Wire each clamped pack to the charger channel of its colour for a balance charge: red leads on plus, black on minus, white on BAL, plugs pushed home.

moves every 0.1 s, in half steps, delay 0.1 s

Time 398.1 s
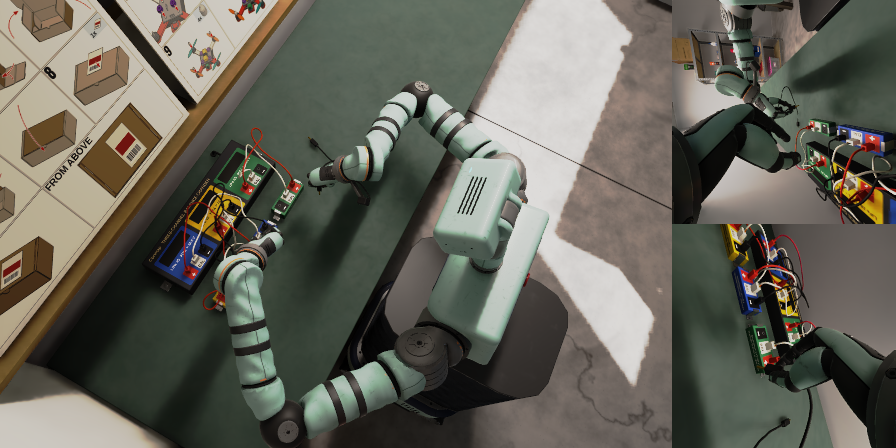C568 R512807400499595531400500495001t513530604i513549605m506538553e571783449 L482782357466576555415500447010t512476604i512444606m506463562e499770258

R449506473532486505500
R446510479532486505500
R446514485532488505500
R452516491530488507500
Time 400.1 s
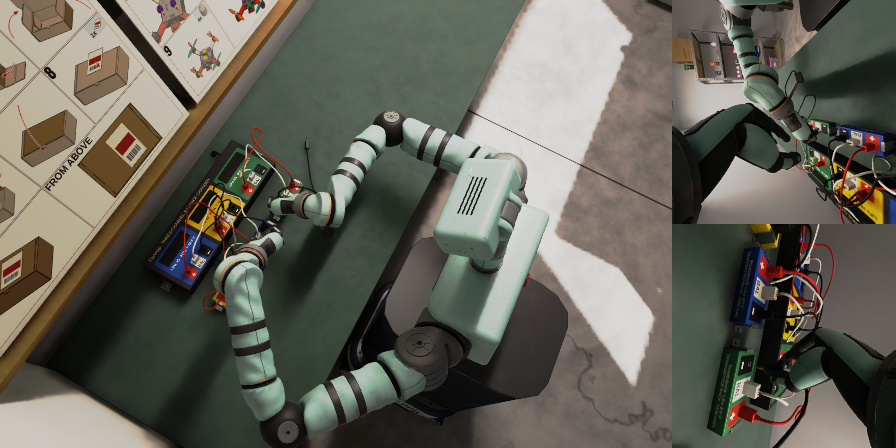C568 R490816395486575565402500479001t513530604i513549605m506538553e559787433 L482782357466576555415501447010t512476604i512444606m506463562e499770258

hold
hold
hold
hold
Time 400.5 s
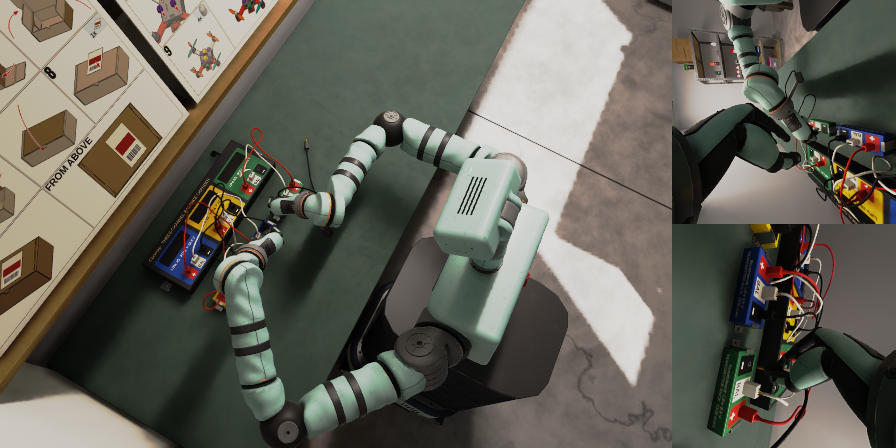C568 R490816395486575565402500479001t513530604i513549605m506538553e559787433 L482782357466576555415501447010t512476604i512444606m506463562e499770258

R504502500500500506500
R506508500500500510500
R506510500
R504510500
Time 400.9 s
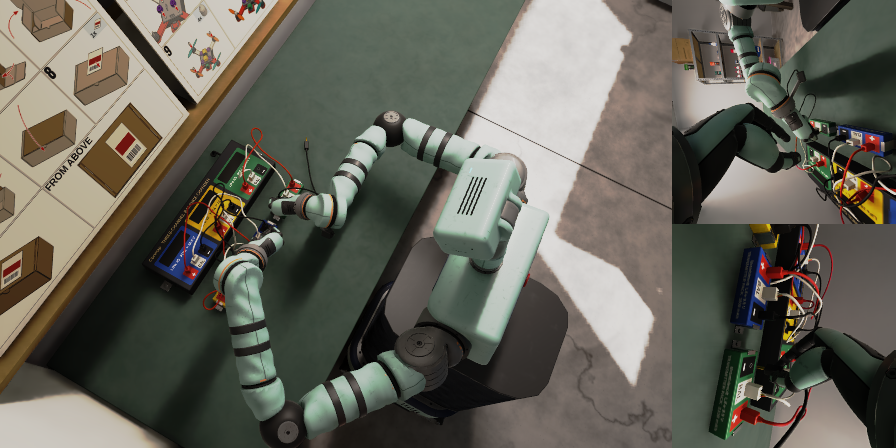C568 R490818395483574565402496479001t513530604i513549605m506538553e560789434 L482782357466576555415501447010t512476604i512444606m506463562e499771258

R502508500
R502506500
R504504502
R504502502
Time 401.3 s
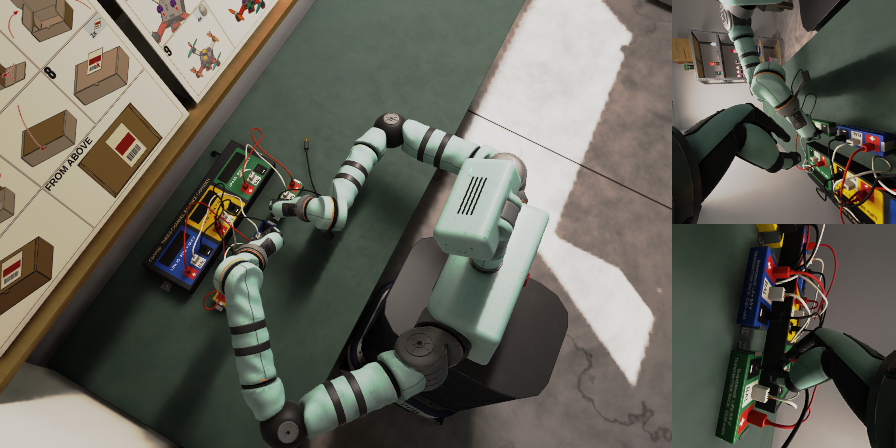C568 R490820395483574565402496479001t513530604i513549605m506538553e560790434 L482782357466576555415501447010t512476604i512444606m506463562e499770258

hold
R502500500
hold
hold
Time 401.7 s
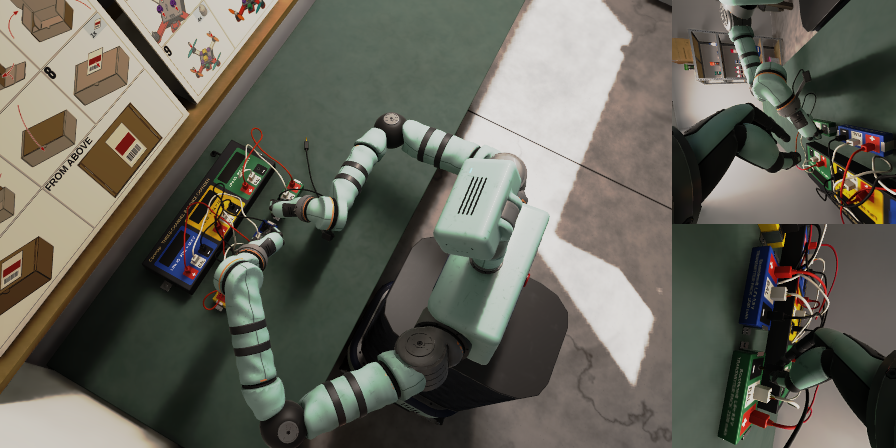C568 R490821395483574565402496479000t513530604i513549605m506538553e560790434 L482782357466576555415501447010t512476604i512444606m506463562e499770258

hold
R504500500502500498500t503515494i503484493
R504504500502502500500
R504508500500504504500
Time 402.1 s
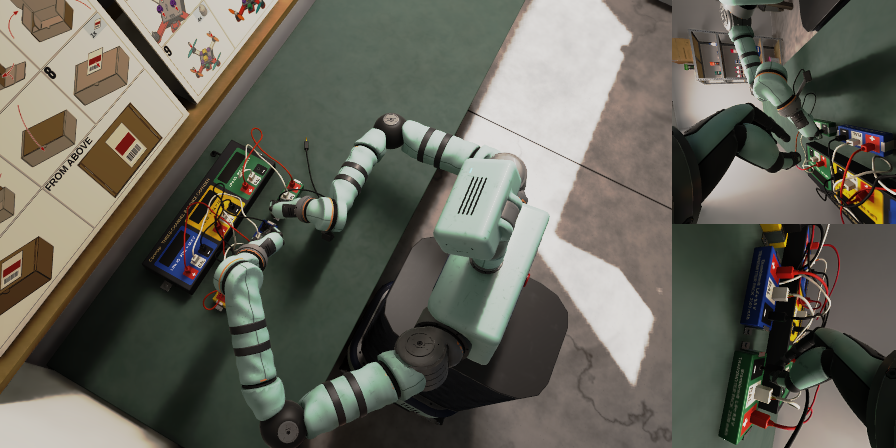C568 R490821395484573566402496480001t513530604i514549605m506538553e560791433 L482782357466576555415501447010t512476604i512444606m506463562e499771258

R506510502498504504500t501514495i501485494
R506510502498504504500i501485494
R506510504498506506500t502514495
R506512504498506506500
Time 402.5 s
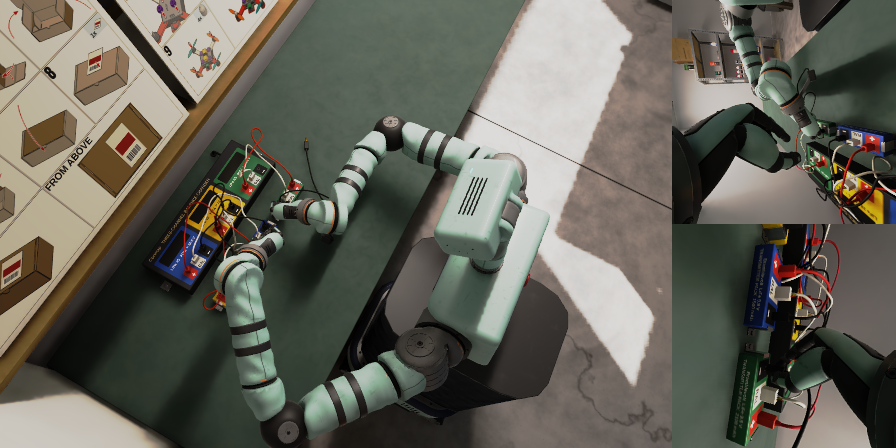C568 R490823395483574566402492484000t512531604i513549605m506538553e560793433 L482782357466576555415501447010t512476604i512444606m506463562e499771258

R506514504500506504500
R506514504500506504500
Rt505512496
R504512504t504512496
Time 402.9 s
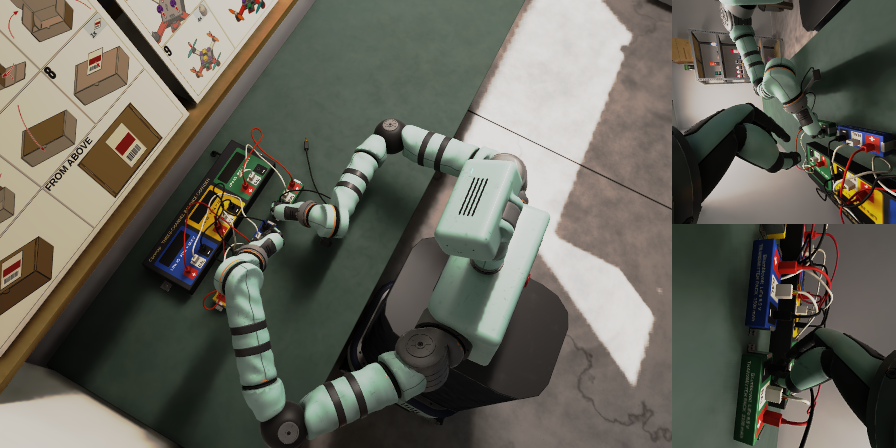C568 R491824395483573566402488487000t510532603i513551606m506538553e560795433 L482782356466576555415501447010t512476604i512444606m506463562e499771258

hold
hold
R504504502t503509497i502487496
R502500500500500500500t501503499i501496499
R502500500t500499500i500501500
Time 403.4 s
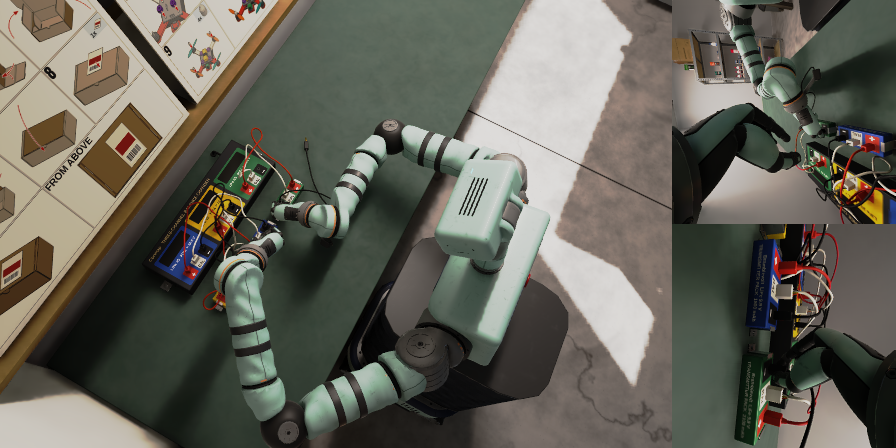C568 R491824395483573566401488487000t510532603i513552606m506538553e560795432 L482782357466576555415501447010t512476604i512444606m506463562e499771259

R504498500t501499500
R504490496t501498500i500501500
R506480488t501498500i500502500
R508472480t500498500
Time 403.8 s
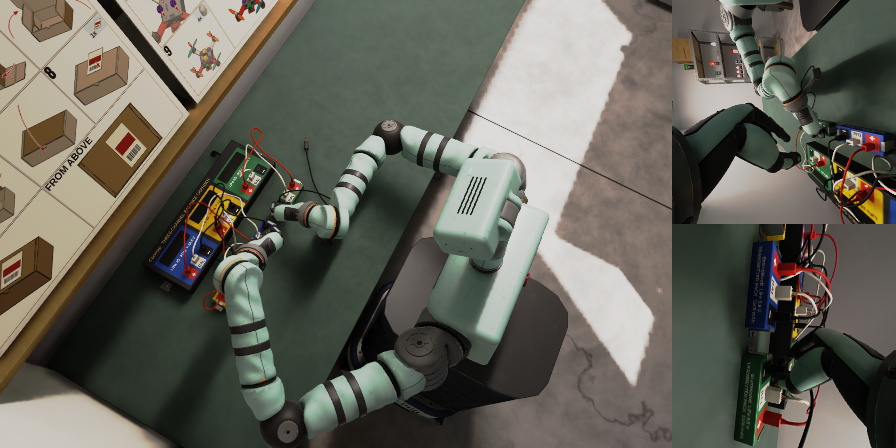C568 R491823394483573566401488487003t510530603i513554606m506538553e560795432 L482782357466576555415501447010t512476604i512444606m506463562e499771258

R509464478
R511454476t501498501i500500499m500499504
R511452476t502497501e486480484
R506468484i500499500m500500507
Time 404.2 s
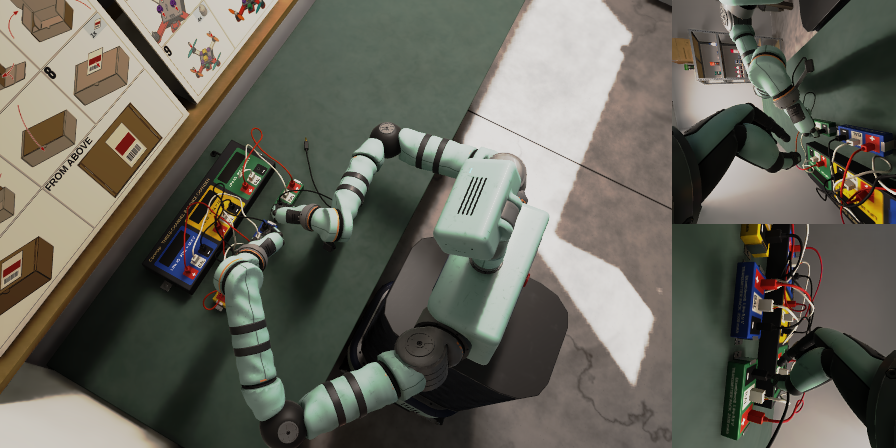C568 R492814388483573566402488487005t511527604i513555605m506536555e557792428 L482782357466576555415501447010t512476604i512444606m506463562e499770258

Rt502498500m500500505
Ri500499500m500500504
hold
R504494504t501497501i500502500m499500502 L504494502500498500500
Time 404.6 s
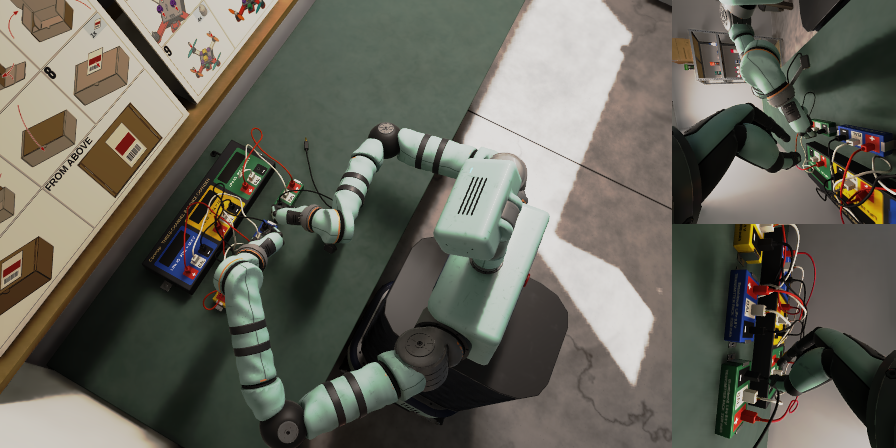C568 R492813388483573566402488487007t512526604i513554605m506536561e557791427 L482782357466576555415501447010t512476604i512444606m506463562e499770258

R510472516t500496501i500504500 L512484514500490502500
R515450530500500498500t500496500m500500501 L521472531500480502500
R521442553502502496500 L529460545500472500500
R526442573502502494500 L533452553500468500500
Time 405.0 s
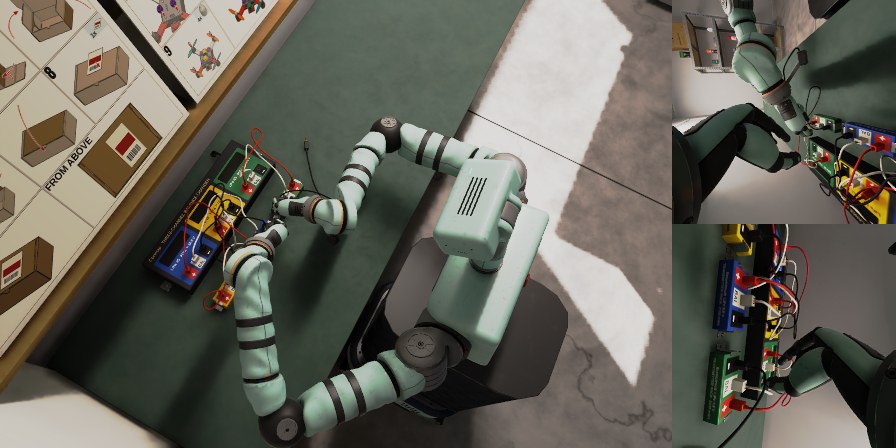C568 R495804395484573567401490488012t512522604i513557605m505536562e559788433 L485777362459576549423500436010t512476604i512444606m506463562e498766261

R532456587502502494500 L533450557500464500500
R536478595502502494500 L533450557500464500500
R534506595504502492500 L531456549500468500500
R532530591504502492500 L527462541500472500500
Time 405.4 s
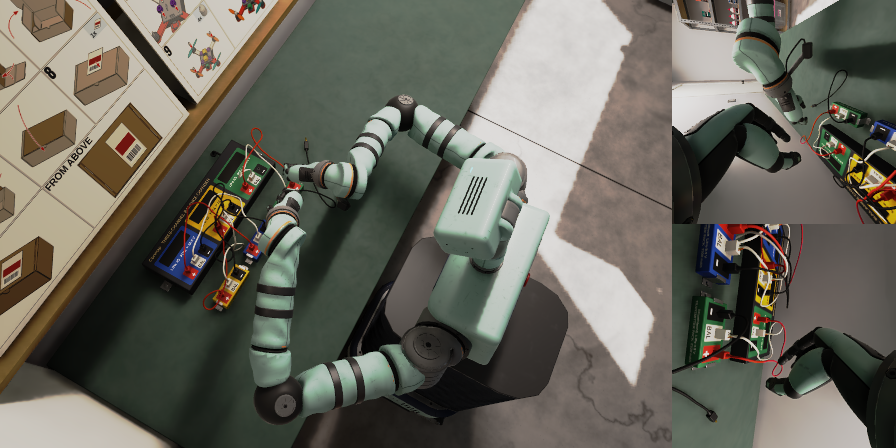C568 R501799412488573568401494488013t512521604i513558605m506536562e566785444 L490768373448577538441500420010t512476604i512444606m506463562e497758269

R528552581502504494500 L521468533500478500500
R522566569502502496500 L515476522500486500500
R517568552502502496500 L510488510502492500500
R511564536 L504494502e500494506
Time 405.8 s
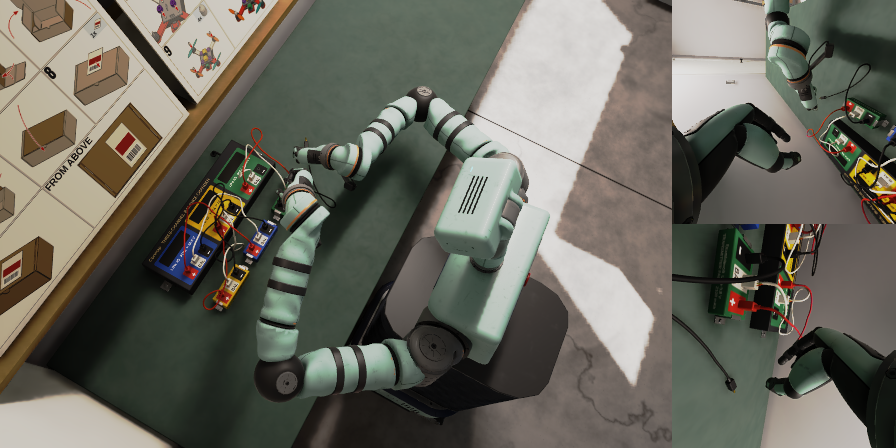C568 R506812430492572569401499489013t512521604i513558605m506536562e580791455 L494762379443577530453499412010t512476604i512444606m506463562e497750278

R507552522 Le500498500
R506538514
R504520508
hold
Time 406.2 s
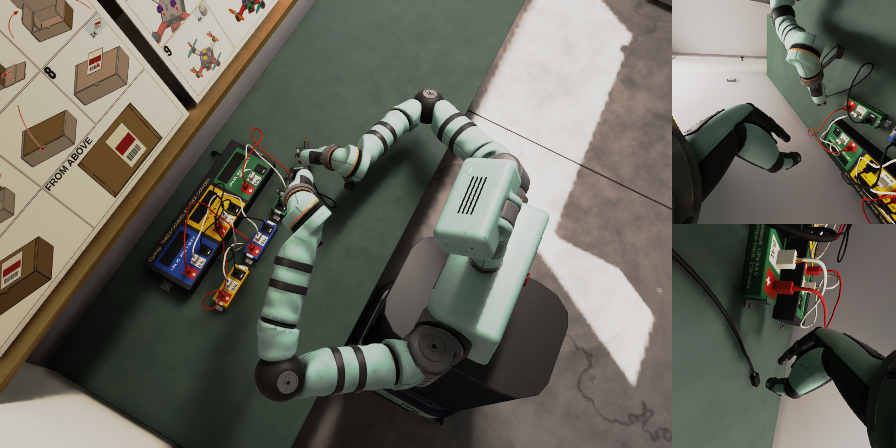C568 R507823435493572569401500490013t512521604i513558605m506536562e587797458 L494762379443576530454500411010t512476604i512444606m506463562e497749278

hold
hold
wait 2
R500498496 L500498498
hold
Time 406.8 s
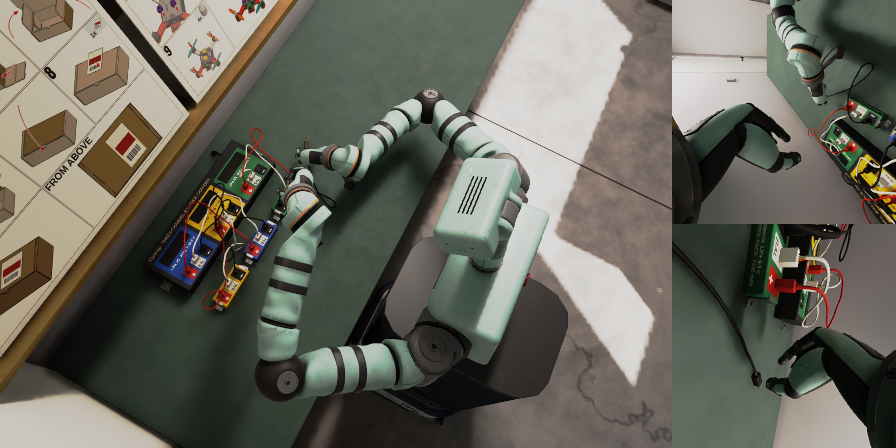C568 R507823435493572569400500490013t512521604i513558605m506536562e587797457 L494762379443576530453500411010t512476604i512444606m506463562e497749278

L502498498
hold
hold
R500506512502500500500
R499516526504502500500
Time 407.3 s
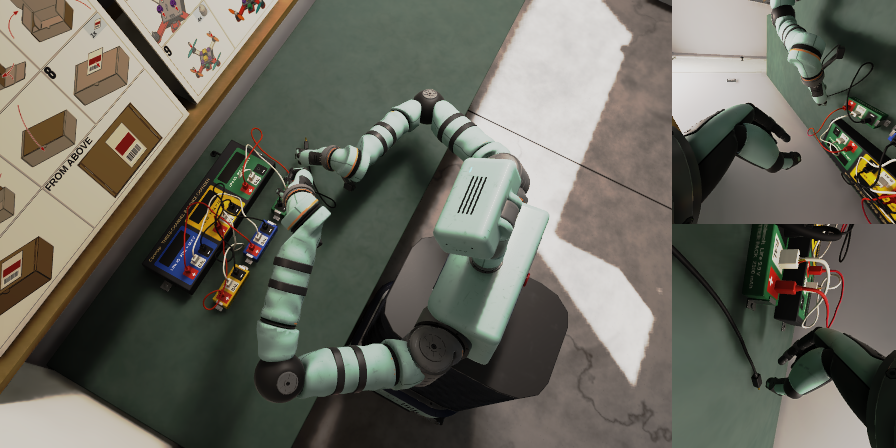C568 R507823435493571570401500490013t512521604i513558605m506536562e587797458 L494762379443576530454500411010t512476604i512444606m506463562e497749278

R499522530504504500500
R497524528506504500500
R499520522e506500502
R502518514
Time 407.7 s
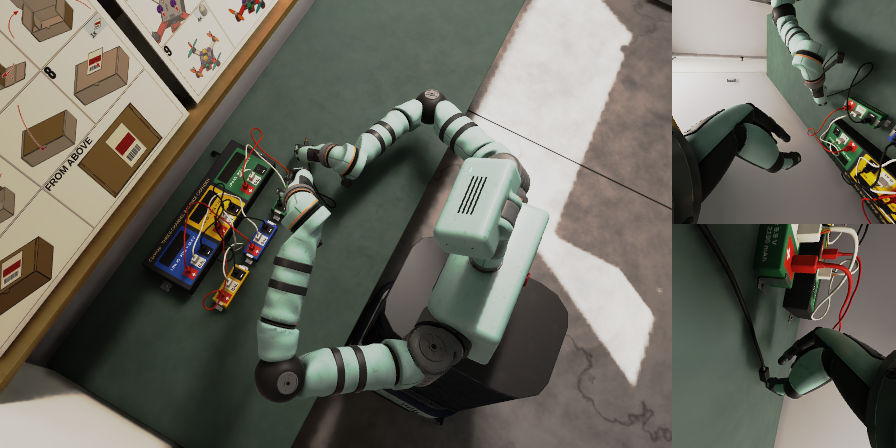C568 R506828441495569572400500492013t512521604i513558605m506536562e589798458 L494762379443577530454500411010t512476604i512444606m506463562e497749278

R502514508
R502512504
R500504502
hold
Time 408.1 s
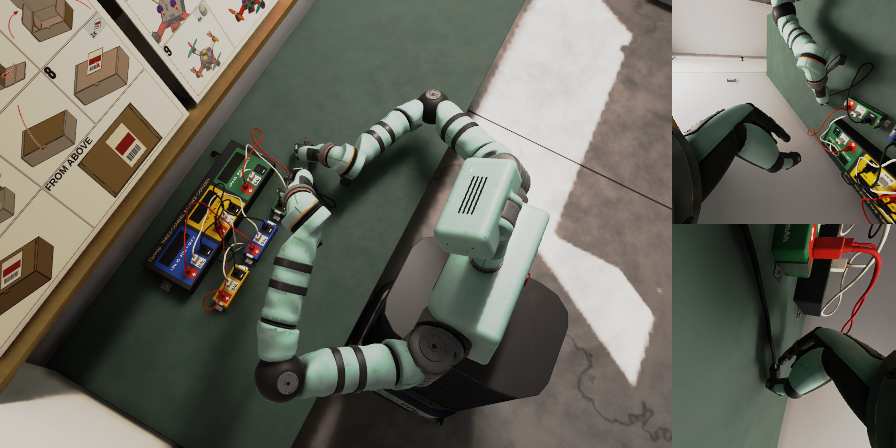C568 R506833443495569572400500493013t512521604i513558605m506536562e591799459 L494762379443576530454500411010t512476604i512444606m506463562e497749278

hold
Rt500503500i500497500
Rt500505500i500495500
Ri500495500
Rt500504500i500495500
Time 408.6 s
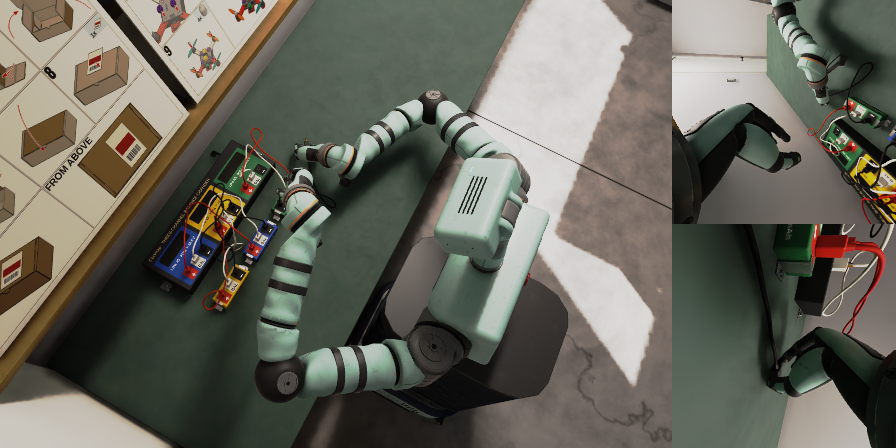C568 R506833444495569572400500493009t513524604i513555605m506536562e591799459 L494762379443577530454500411010t512476604i512444606m506463562e497749278

Rt500503500i500494500
Rt500503500i501494500
Rt500504500i501494500
Rt500501500i500497499
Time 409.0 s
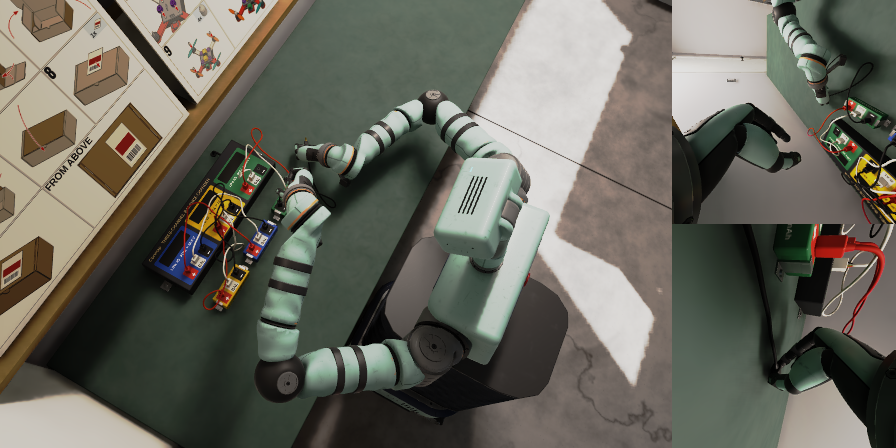C568 R506832443495569572400500493003t513527605i513550606m506536562e590799459 L494762379443576530454500411010t512476604i512444606m506463562e497749278

Rt501506498i502491497m500500499
Rt502513495i503486494m500500497
Rt501510497i502490496
Rt501510497i501489496m500500497
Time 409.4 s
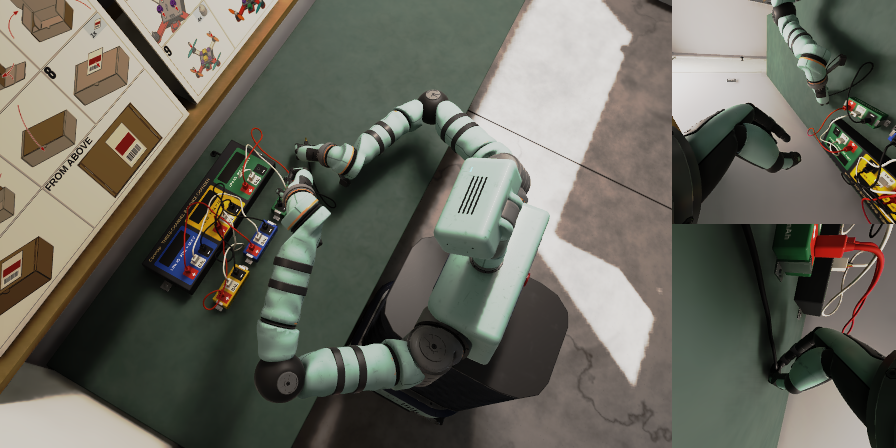C568 R506832444495569573400500493001t513529604i514548606m506536560e590799459 L494762379443576530454500411010t512476604i512444606m506463562e497749278

Rt501511496i501487495m500500497
Rt501510497i502489496
Rt501506498i501493497m500500497
R502494500
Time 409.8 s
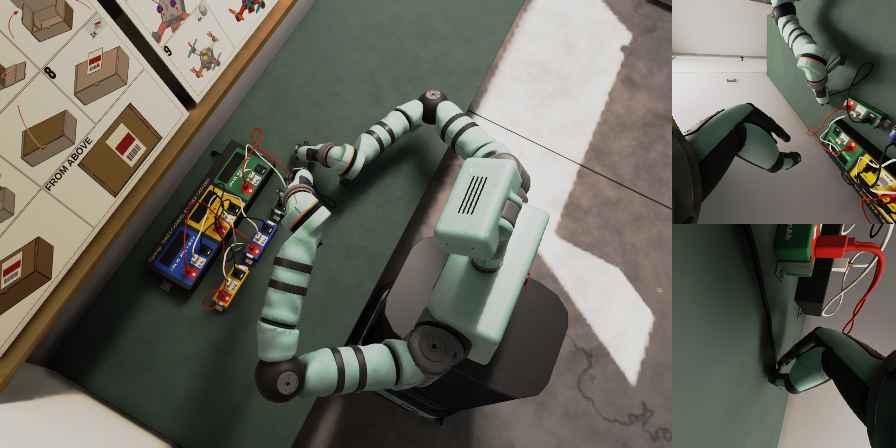C568 R506832444495569572400500493001t513528604i514548605m506537557e590799459 L494762379443576530454500411010t512476604i512444606m506463562e497749278

R502478498m500500497
R502456498t501507498i501493498
R500436498496502500500m500501498
R498422498490506500500
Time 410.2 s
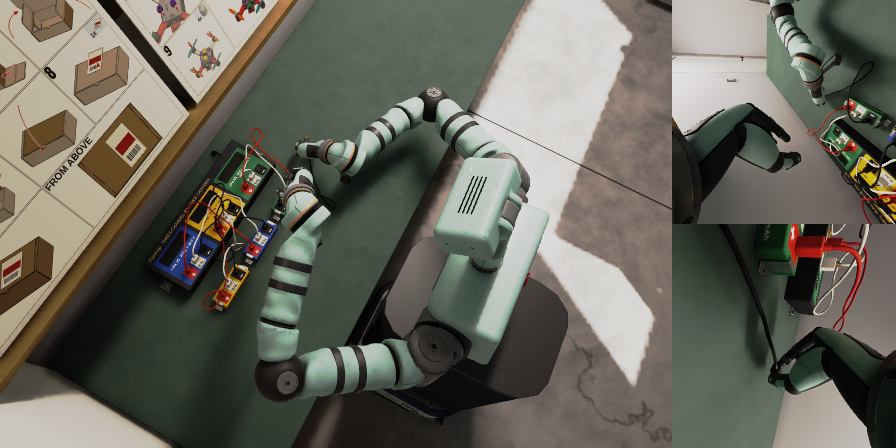C568 R506824443495570572400500493002t513528604i513548605m506537554e590795459 L494762379443577530454500411010t512476604i512444606m506463562e497749278

R494416494482510500500e478458499
R488418492474514499500t501508498i501492498e472454495
R484432492470516501500t501507498i501493498
R482448490468516501500
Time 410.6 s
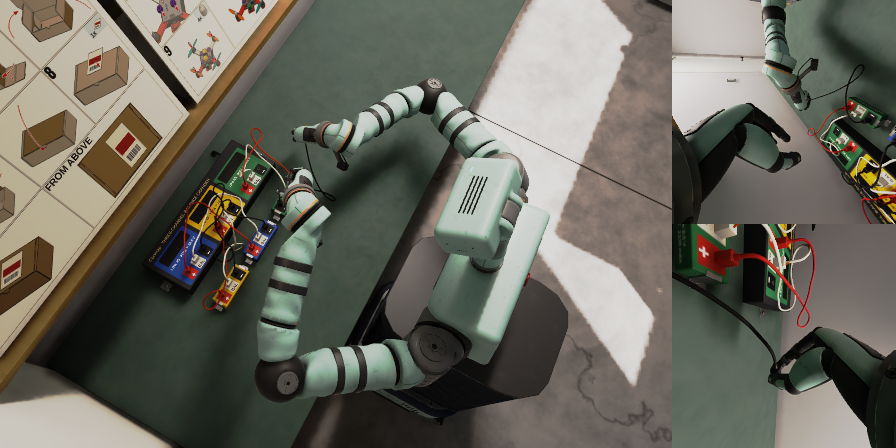C568 R504808442501582558400500503002t513528604i513548606m506538553e585786459 L494762379443576530454500411010t512476604i512444606m506463562e497749278

R482458488468516501500
R482466488470516503500
R480472488470516505500
R478478485470516505500
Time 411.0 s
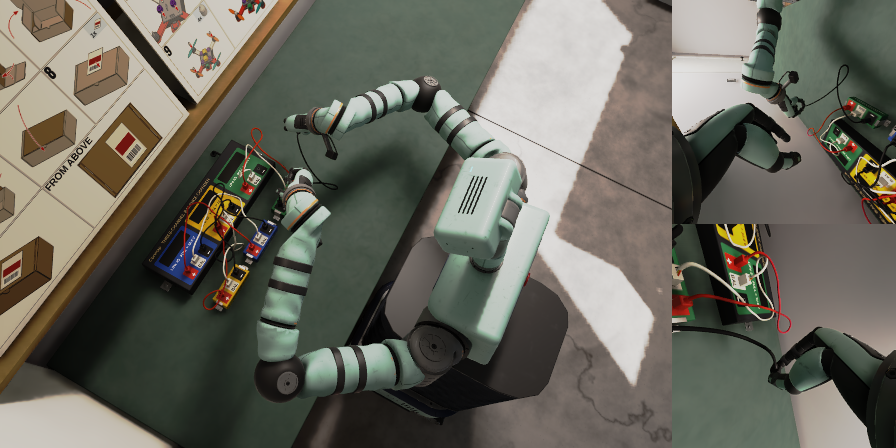C568 R499801438506593536401500515002t513528604i513548606m506538553e580782456 L494762379443577530454500411010t512476604i512444606m506463562e497749278

R478482485470518507500
R478486485470518509500
R478488485470516509500
R478490483470514509500
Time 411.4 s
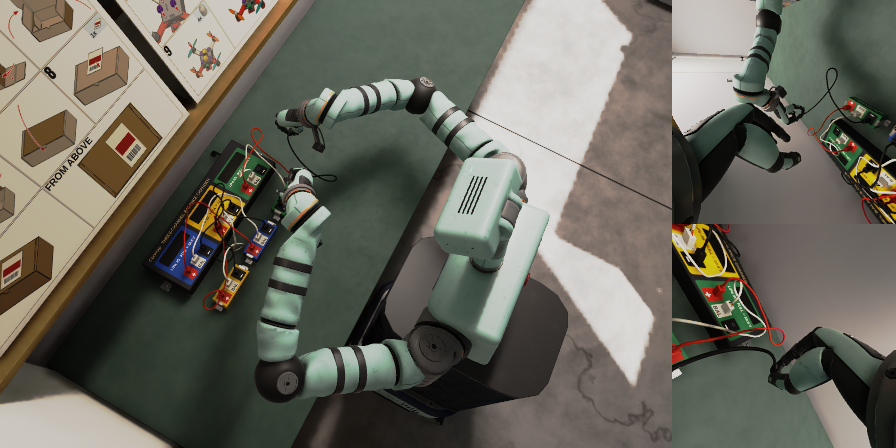C568 R493799434504599512404500528002t513528604i513548606m506538553e576781454 L494762379443576530454500411010t512476604i512444606m506463562e497749278

R478492485470516511500
R478494485472516511500
R478496483472516513500
R478498483472516515500
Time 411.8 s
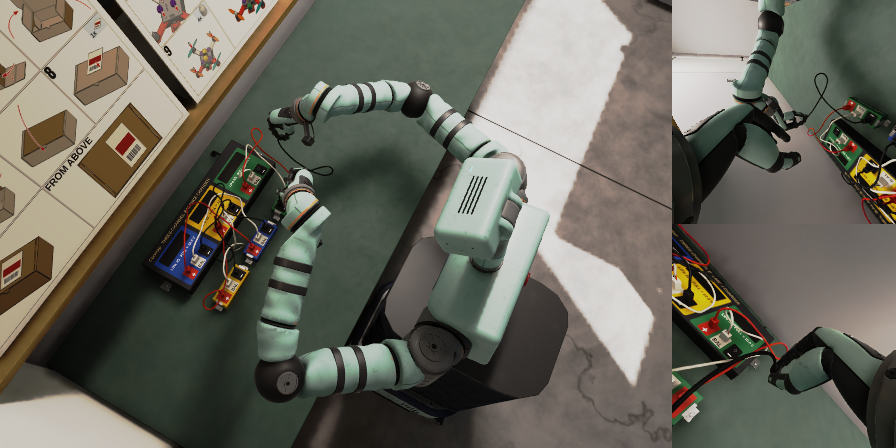C568 R488798430495599489408500540002t513528604i513548606m506538553e575783452 L494762379443576530454500411010t512476604i512444606m506463562e497749278

R480500484472516515500
R480500484472516515500
R480502486474516515500
R482506486474516517500
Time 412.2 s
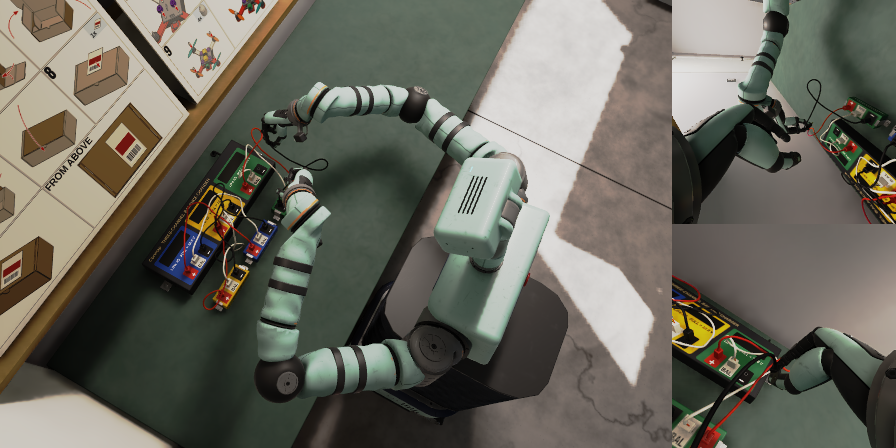C568 R482799426482594470414500551002t513528604i513548606m506538553e575788451 L494762379443576530454500411010t512476604i512444606m506463562e497749278

R484508486474516517500
R484510486474516517500
R486516486476516519500
R488522488476516519500
